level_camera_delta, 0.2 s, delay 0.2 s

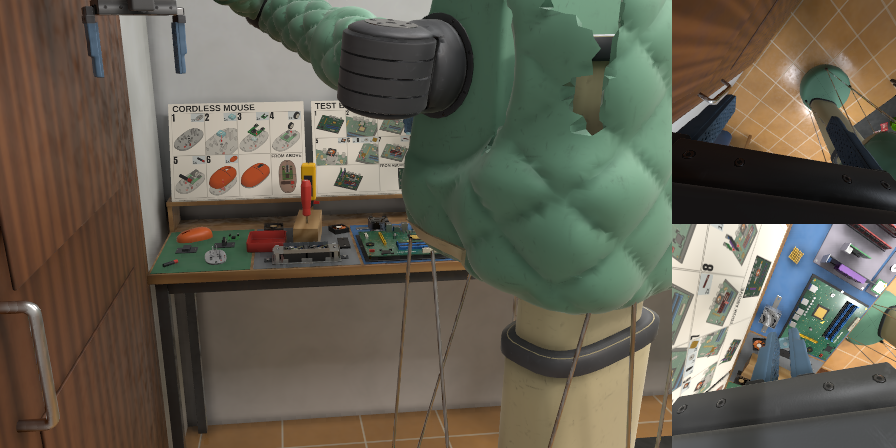R 221 281 1806, 0 100 0, 70 0 -71, 13. L -290 46 918, 0 100 0, 83 0 56, 110. Base. Camera 581, 0 30 95, 100 1 0

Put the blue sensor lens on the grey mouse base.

R500499499500500500494 L499500499500500500500 B519470640
